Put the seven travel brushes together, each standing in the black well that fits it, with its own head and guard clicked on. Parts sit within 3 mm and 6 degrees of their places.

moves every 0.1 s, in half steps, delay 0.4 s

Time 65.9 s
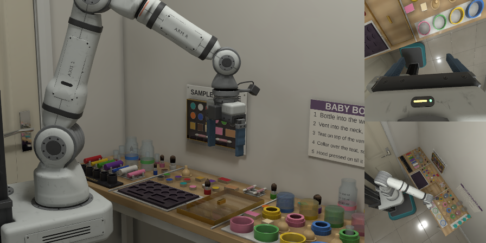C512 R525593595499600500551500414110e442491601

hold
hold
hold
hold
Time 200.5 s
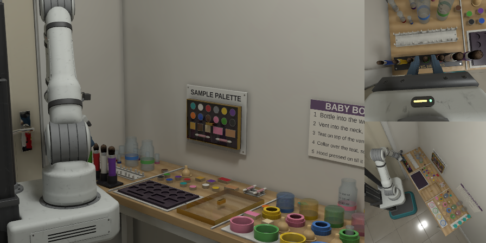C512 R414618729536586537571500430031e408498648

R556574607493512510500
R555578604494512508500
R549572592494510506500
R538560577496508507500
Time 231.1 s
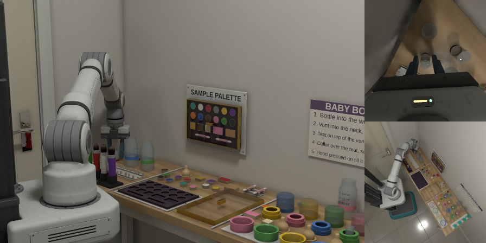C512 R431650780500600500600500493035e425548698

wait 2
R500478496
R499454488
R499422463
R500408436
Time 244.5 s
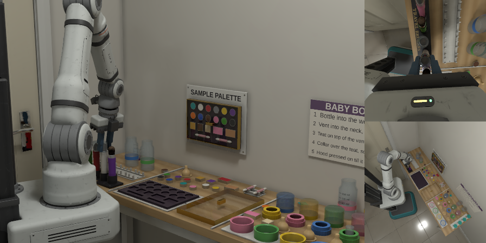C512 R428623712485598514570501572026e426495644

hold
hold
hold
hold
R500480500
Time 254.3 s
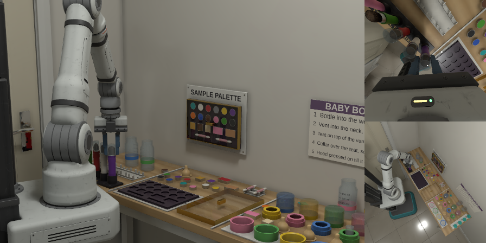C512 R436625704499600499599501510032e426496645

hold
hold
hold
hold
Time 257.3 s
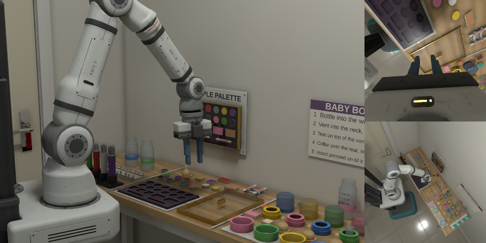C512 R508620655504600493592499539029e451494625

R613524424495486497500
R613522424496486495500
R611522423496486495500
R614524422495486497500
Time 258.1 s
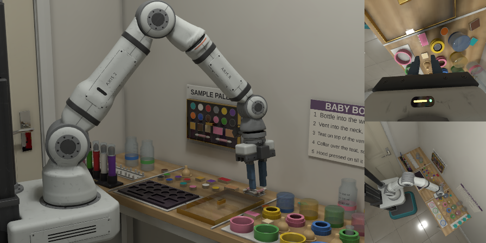C512 R556629622509599489583499556029e484512616

R613524424496486498500
R609524427496488498500
R596520435497490496500
R579516449497490496500
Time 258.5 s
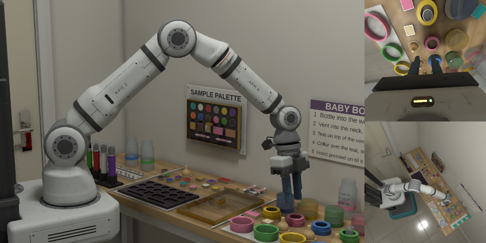C512 R576633608511599487578499563029e495521611

R556512464497492496500
R537508477
R520504488
hold
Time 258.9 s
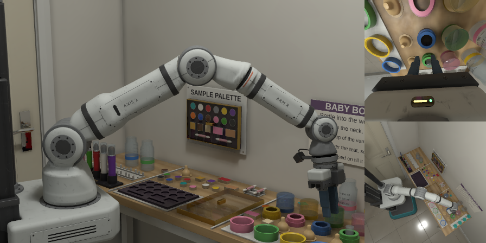C512 R598638594512598486572500569029e507539604

hold
hold
hold
R500512500
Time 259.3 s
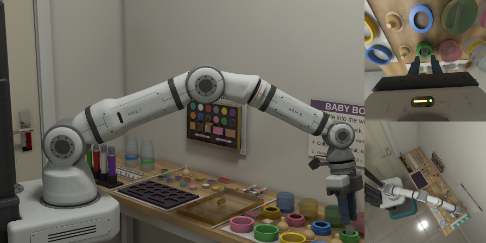C512 R607640588514598486570500572029e512548601

R498526499
R498532499
R498526499
R500514500
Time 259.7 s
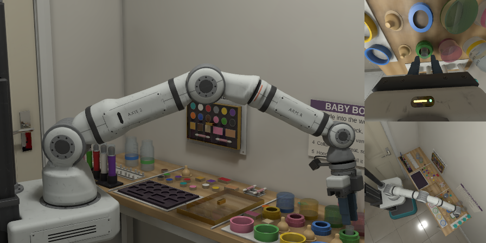C512 R607640588515598486570500572029e512549601

hold
hold
R498498499500500500486
hold
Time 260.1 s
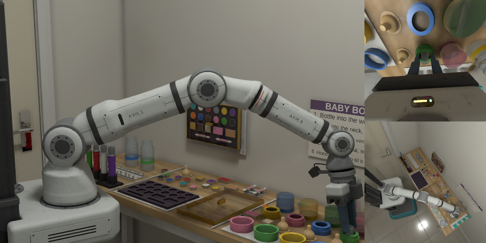C512 R607646588514598486570500572029e513551601

hold
R500500500
hold
hold
R500480500
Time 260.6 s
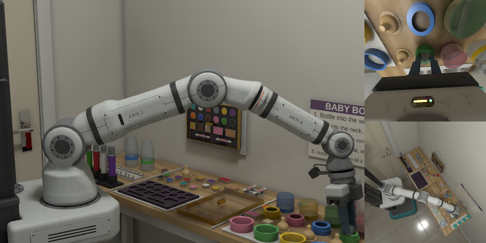C512 R607646588515598486570500572022e513551601

R496460503
R481436515
R459430530
R432432550
R408448566
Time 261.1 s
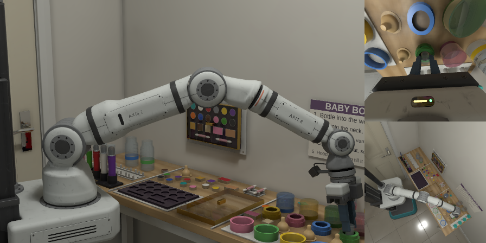C512 R607642588515598486570500572021e512549601

R393462577
R390472579
R390480579
R389486581
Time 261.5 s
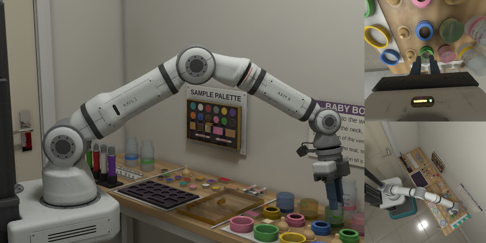C512 R594629597515598485570500572021e502530606

R389486581
R390486582
R390486582
R389486581
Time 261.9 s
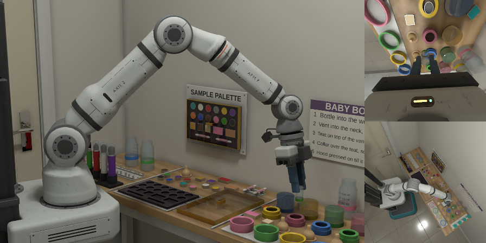C512 R571625613515598485570500572021e487513613

R389484581
R389484581
R390486582
R390486582
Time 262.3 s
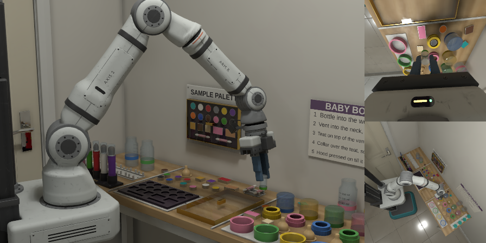C512 R549622630515598485570500572021e472503620

R390486582
R389484581
R390484582
R390484584
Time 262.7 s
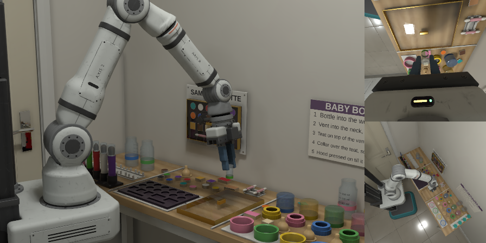C512 R529619644515598485570500572021e460498623

R390486584
R388486583
R389486581
R390484584
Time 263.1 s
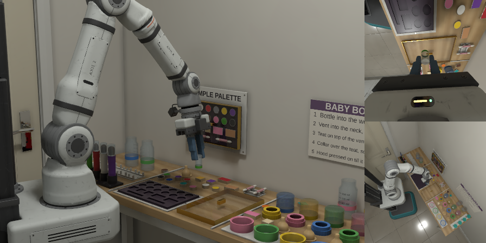C512 R506616660515598485570500572021e447493626

R390484584
R390484584
R390486584
R387486585
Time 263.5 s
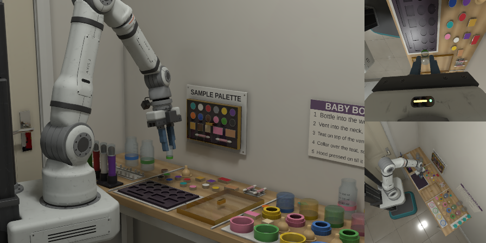C512 R483613676516598485570500572021e437492629

R387484585
R387484585
R389486586
R389488586
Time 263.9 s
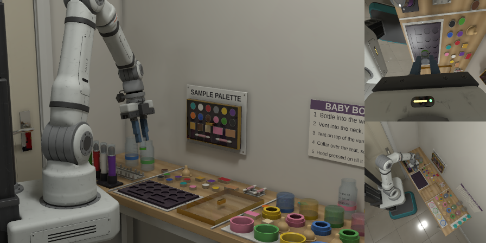C512 R461610692516598485570500572021e430492633

R388490583
R391496580
R403506571
R423516559
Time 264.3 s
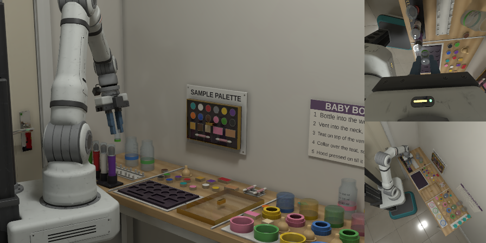C512 R435606711516598485570500572021e422495644

R452522538
R476526519
R492518507
hold
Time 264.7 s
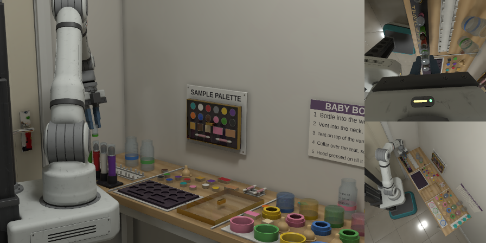C512 R418606723516598485570500572021e416499652

hold
hold
hold
R501514503
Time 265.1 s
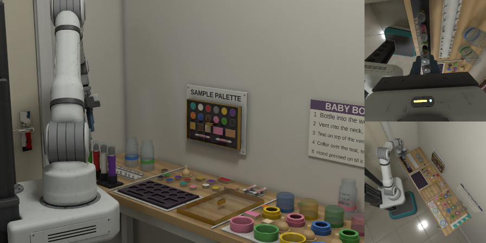C512 R413611727515598485570500572021e413502658

R499528502499500502500
R499538502
R499538502
R500532500
R500526500
R500520500
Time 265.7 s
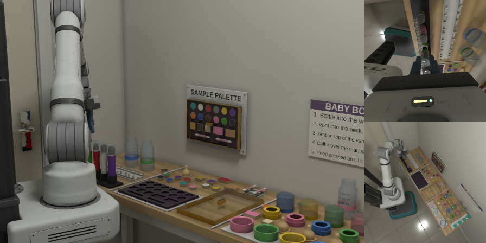C512 R413614727514598484570501572021e413504661

R500518500
R500520500
R500526500
hold
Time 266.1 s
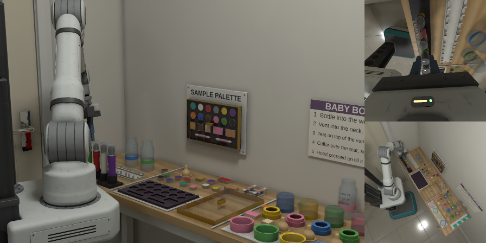C512 R413620727514598485570501572021e413506663

hold
R502524501
hold
R502522501
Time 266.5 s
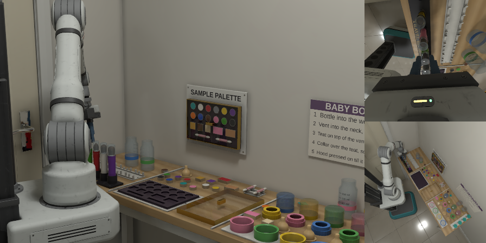C512 R413621727515598485570501572021e413506664

R500508500
R500494500
R501492498
R501492498
hold
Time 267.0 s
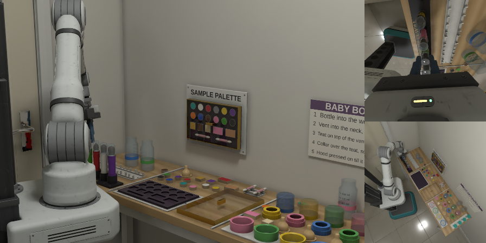C512 R413621727515598484570501572021e413506664

hold
hold
hold
R500504500
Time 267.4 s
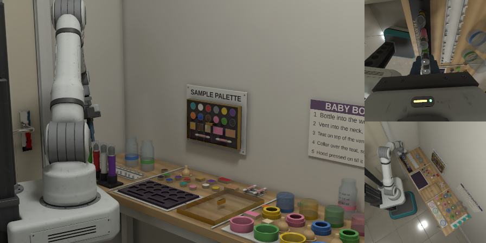C512 R413620727514598485570501572021e413506663

R500506500500500500512
R500506500
hold
hold
hold
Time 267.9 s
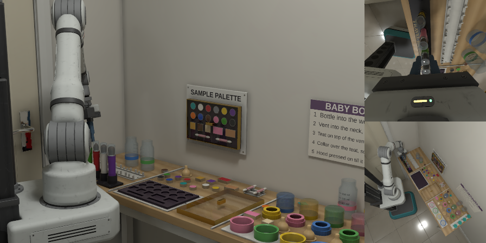C512 R413620727514598485570501572021e413506663

hold
R500480500
R501454498500500500540
R504420497502500501540
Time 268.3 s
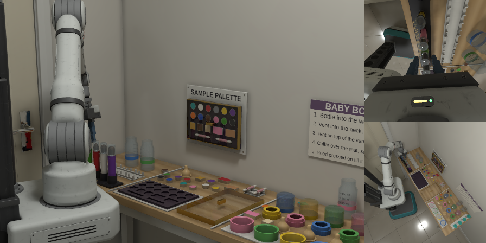C512 R413621727514598485570501572033e413506663

R505396496500500500540
R506390494500500500539
R503402495
R504428497
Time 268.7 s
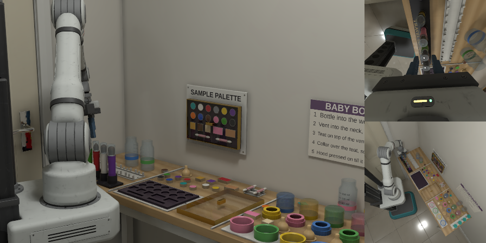C512 R413615727514598485570501572037e413505661

R504454497
R501478498
hold
hold
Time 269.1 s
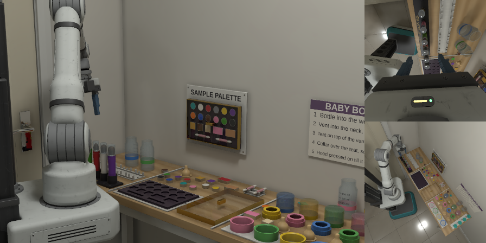C512 R414594726514598485570501572073e414499651

hold
hold
hold
hold
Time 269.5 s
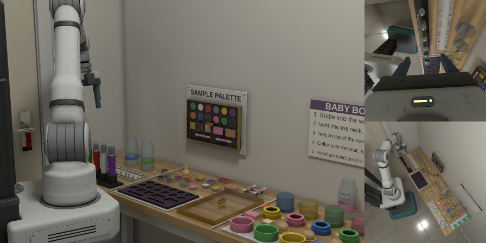C512 R414590726514598485570501572080e415497649

hold
hold
hold
hold
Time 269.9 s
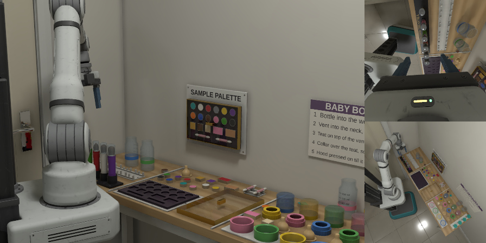C512 R414590726514598485570501572080e415497649

hold
hold
hold
hold
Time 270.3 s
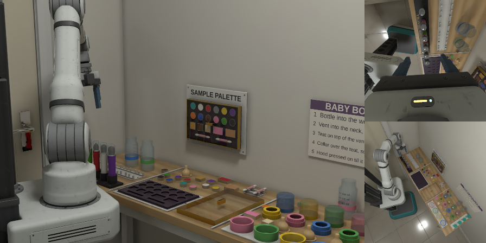C512 R414590726514598485570501572080e415497649

done
